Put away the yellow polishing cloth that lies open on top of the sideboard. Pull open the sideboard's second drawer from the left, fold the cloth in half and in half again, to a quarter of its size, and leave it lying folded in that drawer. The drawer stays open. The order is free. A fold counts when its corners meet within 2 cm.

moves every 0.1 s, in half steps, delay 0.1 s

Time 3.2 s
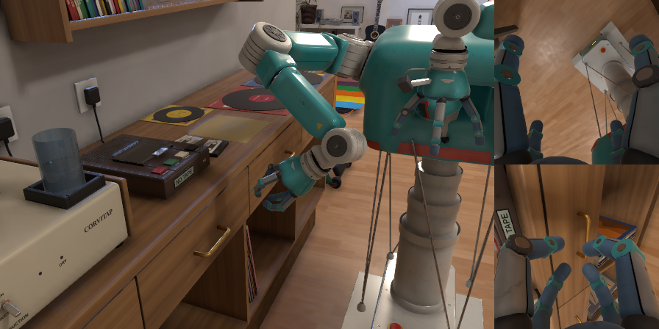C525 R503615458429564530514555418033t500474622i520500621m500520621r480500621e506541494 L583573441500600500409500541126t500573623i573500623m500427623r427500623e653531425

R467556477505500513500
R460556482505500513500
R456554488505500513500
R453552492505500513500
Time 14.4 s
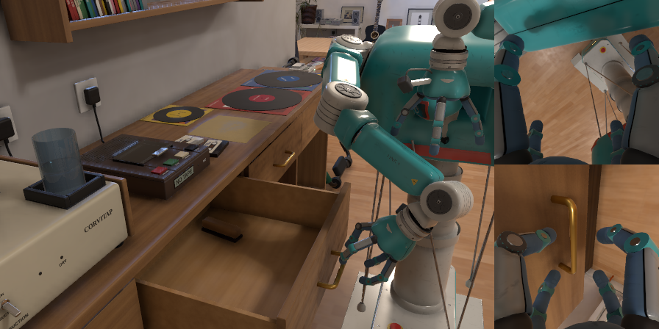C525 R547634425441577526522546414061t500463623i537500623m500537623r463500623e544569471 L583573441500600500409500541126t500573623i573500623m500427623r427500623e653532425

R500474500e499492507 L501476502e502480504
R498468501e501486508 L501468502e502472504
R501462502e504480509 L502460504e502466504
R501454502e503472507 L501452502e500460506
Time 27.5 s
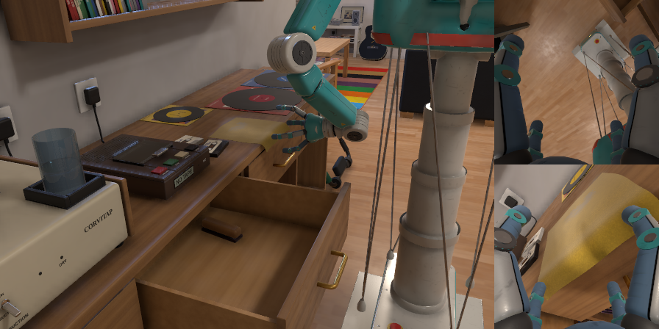C525 R520611555409515539514599494118t500434623i565500623m500565623r434500623e523548518 L583503441500600500409500541126t500573623i573500623m500427623r427500623e654463431

R484498509
R495498504501500502500
hold
hold
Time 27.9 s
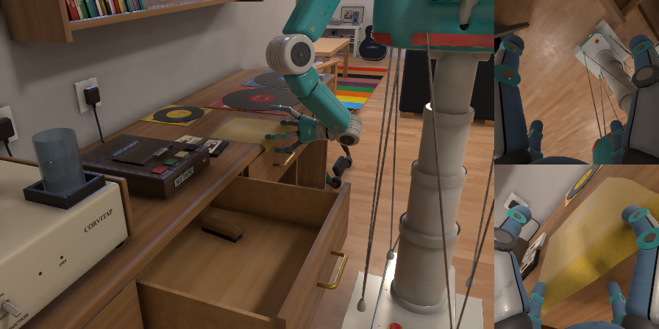C525 R516611557408510539510599496118t500434623i565500623m500565623r434500623e522549520 L583503441500600500409500541126t500573623i573500623m500427623r427500623e654463431

Rt500508501i502500501m500491501r497500500
Rt500523504m500485503
Rt500523503i502500500r497500500
Rt500524501i504500500m500485502r497500500
Rt500524498i505500499m500485500r496500499
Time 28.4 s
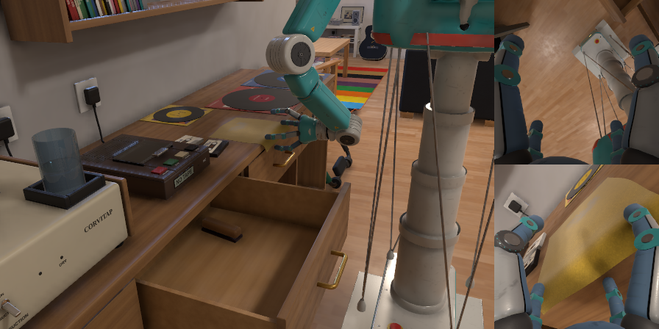C525 R516611557408511539510599496089t500452627i567500624m500554626r431500623e522549520 L583503441500600500409500541126t500573623i573500623m500427623r427500623e654463431

Rt500523497m500485500r496500499
Rt500520496i504500499m500485499r497500499
Rt500518495m500486498
Rt500517495m500486497
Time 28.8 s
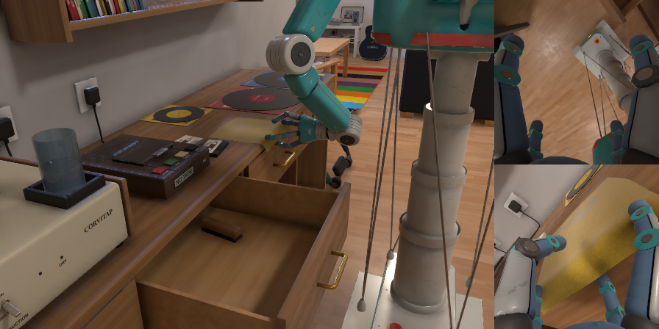C525 R516611557408511539510599496046t500479624i572500623m500538626r427500623e522549520 L583503441500600500409500541126t500573623i573500623m500427623r427500623e654463431

Rt500516495m500486497r499500500
Rt500515494
Rt500514493
Rt500509495m500487497
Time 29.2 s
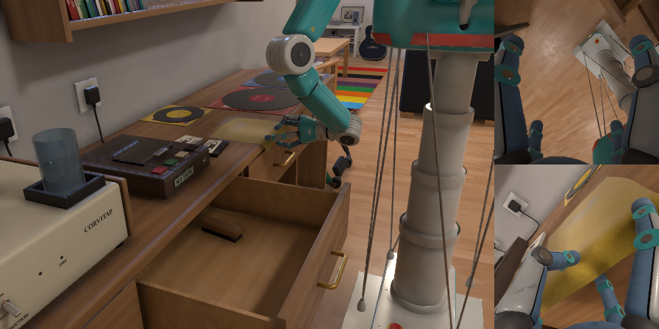C525 R516611557409511539510599496023t500498618i575500622m500534626r425500622e522549520 L583503441500600500409500541126t500573623i573500623m500427623r427500623e654463431

R504496500
R508496499
R507496497
hold
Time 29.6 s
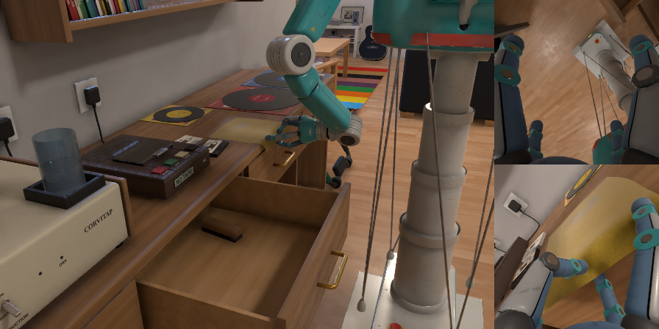C525 R517611557408510539510599496008t500507613i575500622m500528624r425500622e523549520 L583503441500600500409500541126t500573623i573500623m500427623r427500623e654463431

hold
R501498502
hold
Rm500494501
Rm500488496
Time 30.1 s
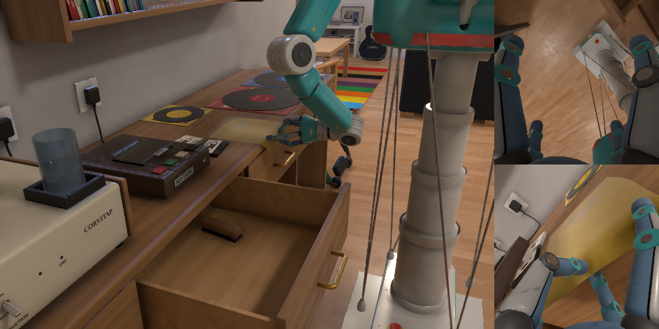C525 R517611556408511539510599496001t500507613i575500622m500522623r425500622e523549520 L583503441500600500409500541126t500573623i573500623m500427623r427500623e654463431

Rm500488495
Rm500487494
hold
Rm500488495
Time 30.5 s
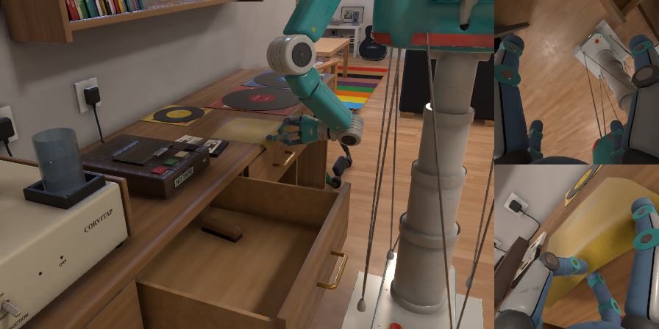C525 R517611556408511539510599496000t500507613i575500622m500516622r425500622e523549520 L583503441500600500409500541126t500573623i573500623m500427623r427500623e654463431

Rm500488494
Rm500488494
Rm500488493
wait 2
Rt500490508m500490497
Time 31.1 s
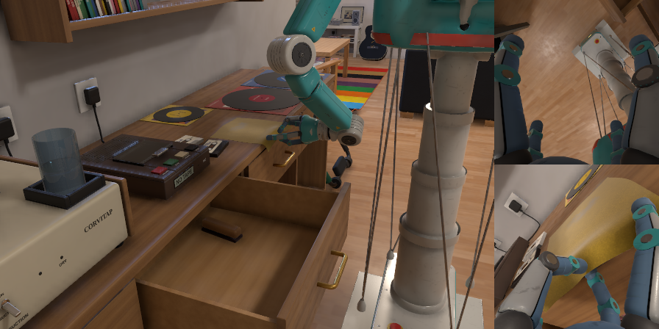C525 R517611556408511539510599496000t500506614i575500622m500515622r425500622e523549520 L583503441500600500409500541126t500573623i573500623m500427623r427500623e654463431

Rm500488494
Rm500487493
Rm500488493
Rm500489493
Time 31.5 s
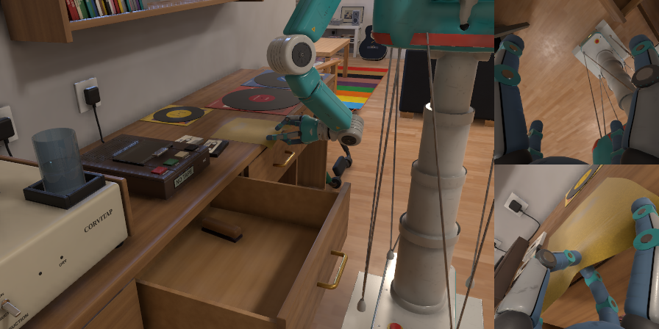C525 R517611556408511539510599496000t500496621i575500622m500509620r425500622e523549520 L583503441500600500409500541126t500573623i573500623m500427623r427500623e654463431

Rm500490494
Rm500490494
Rm500490494
Rm500490494
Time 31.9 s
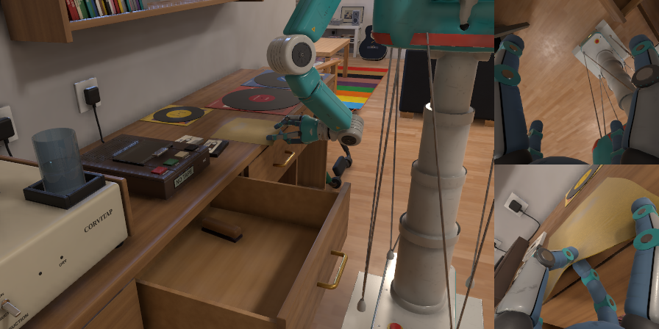C525 R517611556408511539510599496000t500493623i575500622m500503617r425500622e523549520 L583503441500600500409500541126t500573623i573500623m500427623r427500623e654463431

hold
hold
R500496500497500493500
R498494501494500485500
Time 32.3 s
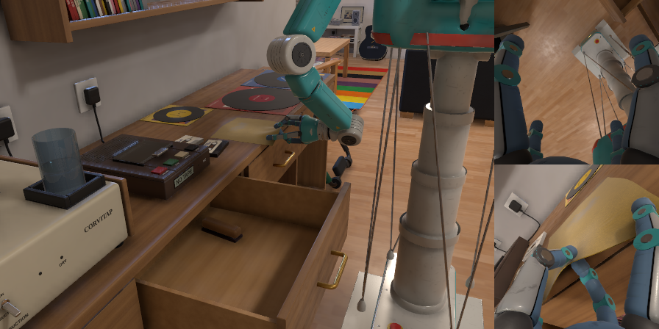C525 R517611556409511539510599496000t500492624i575500622m500501616r425500622e523549520 L583503441500600500409500541126t500573623i573500623m500427623r427500623e654463431

R494492502489500479500
R493490503486500473500
R493488505486500467500
R493488505486500467500
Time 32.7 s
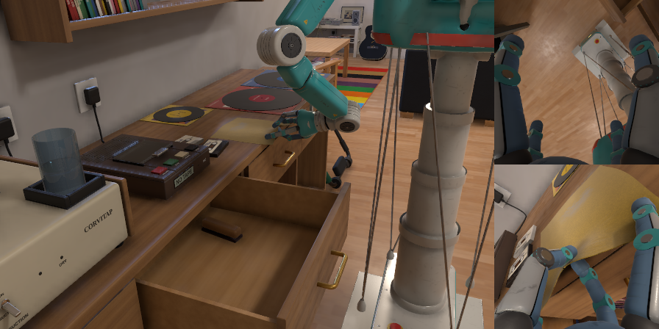C525 R516610557412530537528595488000t500492624i575500622m500501616r425500622e516543518 L583503441500600500409500541126t500573623i573500623m500427623r427500623e654463431

R493488503484500468500e459448496
R491490504484500468500e457446501
R491490504485500465500e450446521
R492490506485500465500e442444542
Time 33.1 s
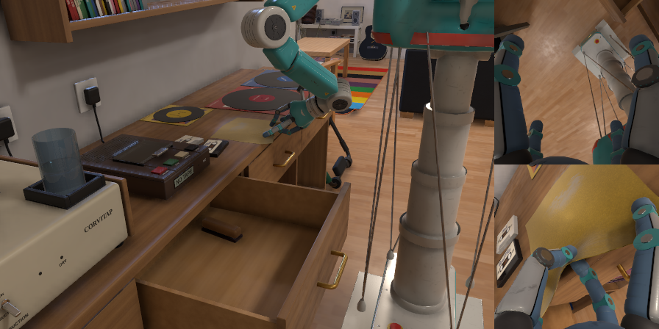C525 R515609557423555533551583478000t500491624i575500622m500501616r425500622e507532518 L583503441500600500409500541126t500573623i573500623m500427623r427500623e654463431

R492490506486500467500e443442555
R492490506486500467500e445438565
R492490506485500465500e449432574
R490490507483500466500e456430581
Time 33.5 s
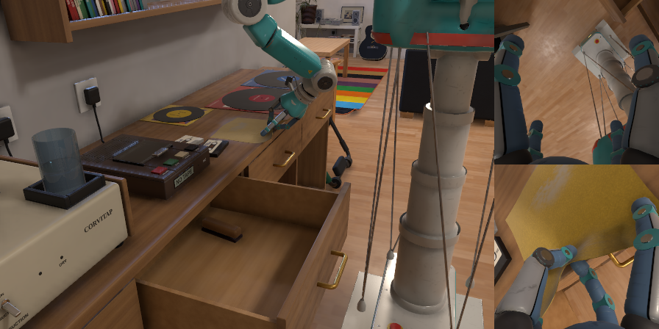C525 R514607558440576526570565470000t500491624i575500622m500500616r425500622e495519529 L583503441500600500409500541126t500573623i573500623m500427623r427500623e654463431

R488492507484500468500e464428585
R488492507487500469500e474430587
R490492507486498467500e483428588
R488492507483500466500e491426593
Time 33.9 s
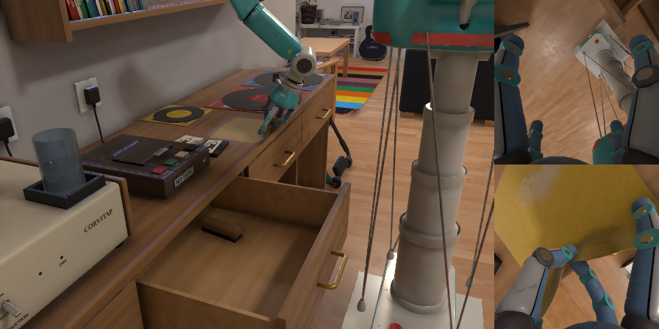C525 R512606559461590517583543464000t500491624i575500622m500500616r425500622e487504546 L583503441500600500409500541126t500573623i573500623m500427623r427500623e654463431

R486492508485500465500e501430591
R486494508485500465500e508438581
R484496509485500465500e514450568
R482496510484500468500
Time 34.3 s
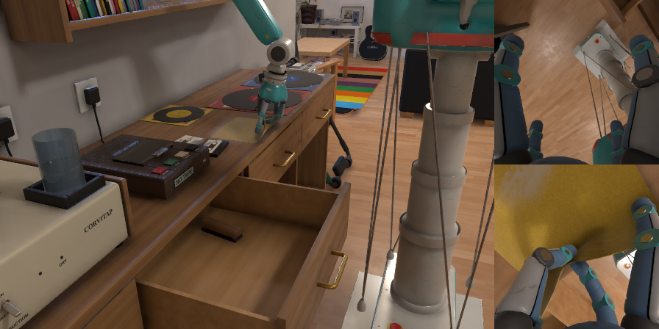C525 R509605560485599507591516461000t500491624i575500622m500500616r425500622e486489565 L583503441500600500409500541126t500573623i573500623m500427623r427500623e654463431

R482494510483500466500
R483494507485500465500
R486496504488500472500
R488498503490500481500
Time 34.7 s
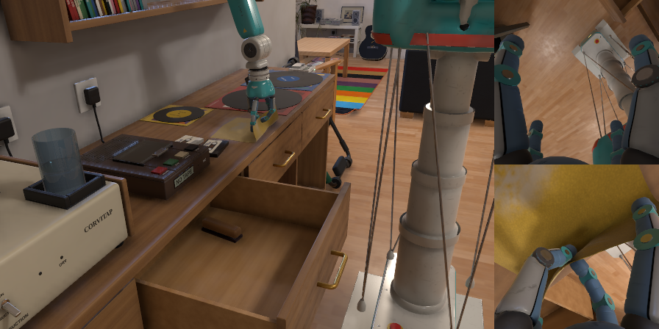C525 R506605561510599496591490461000t500491624i575500622m500500615r425500622e488481573 L583503441500600500409500541126t500573623i573500623m500427623r427500623e654463431

R488498498489500485500
R489496500489500485500
R486498508491500478500e502508514
R475500519491498469500e504516524
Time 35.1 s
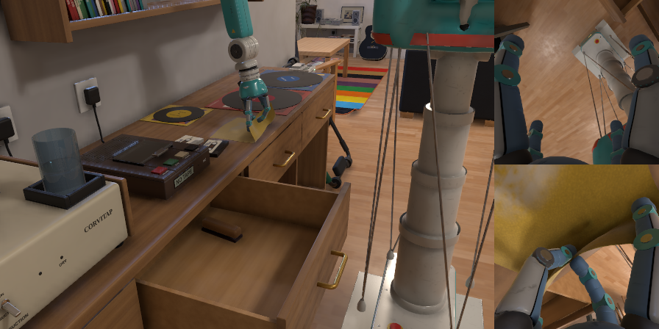C525 R504605561521597488589476462000t500491624i575500622m500499615r425500622e488480571 L583503441500600500409500541126t500573623i573500623m500427623r427500623e654463431

R464500528491498463500e503528523
R460500528488500466500e499536509
R461498514486500473500e497536497
R462498514490500482500
